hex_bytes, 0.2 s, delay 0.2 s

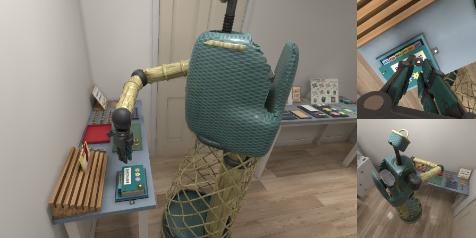R -215 646 705, 0 100 0, 52 0 86, 16. Base. Camera 1596, 4 50 87, 100 -8 0

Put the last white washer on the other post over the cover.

6BC6B887B8067FB76CFFF800800800
